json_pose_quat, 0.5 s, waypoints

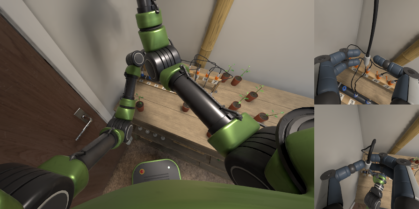R 752 -5 1486, 72 -28 -64, -32 -95 5, 5, tips 0 -11 127, 12 10 131, -12 12 131. L 786 -91 1165, 92 -24 -31, -19 -96 20, 27, tips 0 23 129, 12 -21 131, -12 -22 130. Base. Camera 103 -9 1610, 50 -7 -86, -13 -99 0
{"right": {"position": [0.752, -0.005, 1.486], "rotation": [0.089, 0.895, -0.139, 0.414], "gripper": 0.005, "thumb": [0.000, -0.011, 0.127], "index": [0.012, 0.010, 0.131], "middle": [-0.012, 0.012, 0.131]}, "left": {"position": [0.786, -0.091, 1.165], "rotation": [0.135, 0.810, -0.019, 0.570], "gripper": 0.027, "thumb": [0.000, 0.023, 0.129], "index": [0.012, -0.021, 0.131], "middle": [-0.012, -0.022, 0.130]}, "base": [0.000, 0.000, 0.000]}

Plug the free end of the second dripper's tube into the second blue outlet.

{"right": {"position": [0.752, -0.004, 1.486], "gripper": 0.000, "thumb": [0.000, -0.008, 0.126], "index": [0.012, 0.008, 0.130], "middle": [-0.012, 0.007, 0.129]}, "left": {"gripper": 0.011, "thumb": [0.000, 0.014, 0.129], "index": [0.012, -0.013, 0.131], "middle": [-0.012, -0.013, 0.130]}}
